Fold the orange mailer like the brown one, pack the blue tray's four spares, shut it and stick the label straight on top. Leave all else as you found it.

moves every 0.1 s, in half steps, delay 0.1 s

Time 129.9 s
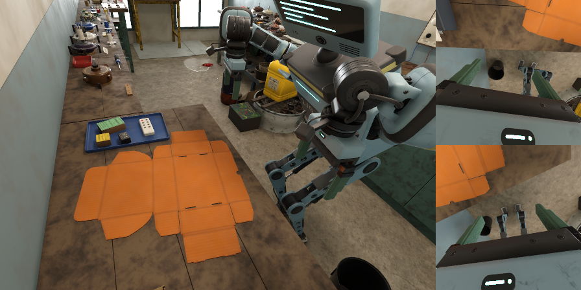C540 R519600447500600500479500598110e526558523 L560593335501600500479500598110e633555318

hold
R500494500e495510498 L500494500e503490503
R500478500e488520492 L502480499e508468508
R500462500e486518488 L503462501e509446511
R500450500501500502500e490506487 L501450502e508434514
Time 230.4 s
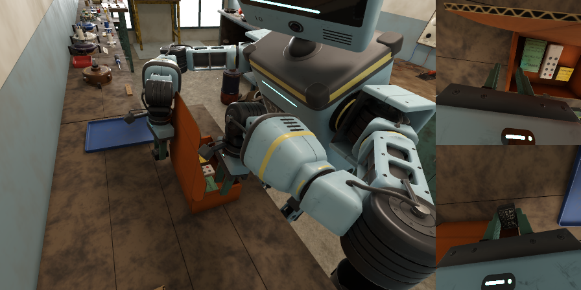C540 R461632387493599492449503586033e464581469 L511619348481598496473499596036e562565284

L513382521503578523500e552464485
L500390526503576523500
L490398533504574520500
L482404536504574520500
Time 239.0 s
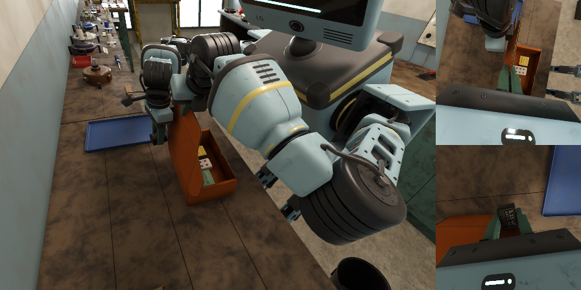C540 R460620392491600498449497586033e463574470 L485582376470584545592512538002e547562295

R475480549500504500500e501484549 L492516512494500496500
R469480565497504499500e504492566 L492516516492500497500
R460486584497504499500e509496583 L491516519491500495500
R454494597497504499500e515498593 L491514519491500495500
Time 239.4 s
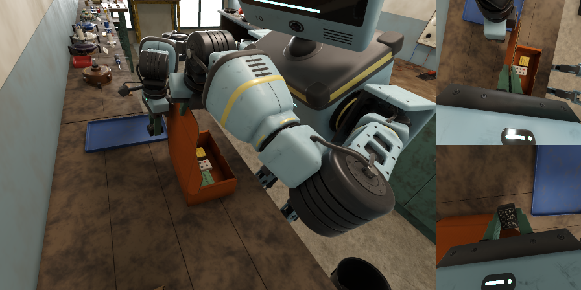C540 R454616404491600497451498587033e464572484 L483584379472587540592513538002e543559299

R453502600497504499500 L494510511
R458510596497504499500 L497504503500500500534
R468514579 L500502500
R479516563500504500500 L501498497500500500537
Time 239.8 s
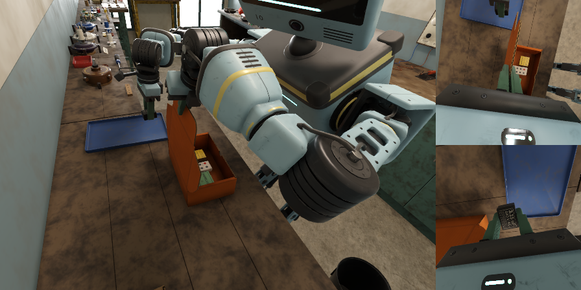C540 R445616423491600496453500588033e468573499 L482585381473589537592512537003e541558301

R493516544 L506482493
R501514528 L512462486
R503508512500500500500 L516442480
R502504504 L516432476e519462494
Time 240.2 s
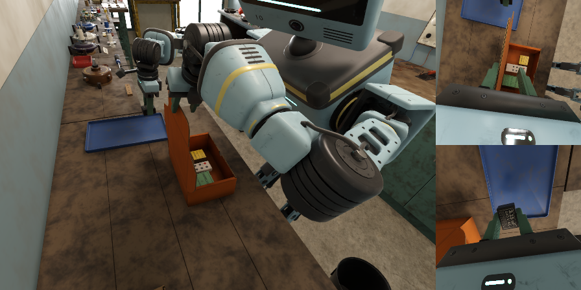C540 R443620433491600496455500589033e472575508 L484580379473589537592512537040e543555300

L513436479
L510450487
L504472494
hold
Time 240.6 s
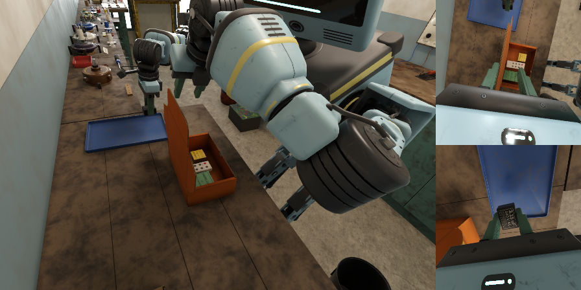C540 R443620434491600496454500589033e472576509 L486568375473589537592512537040e545550300

L500502500
hold
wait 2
B497499500
B487496499
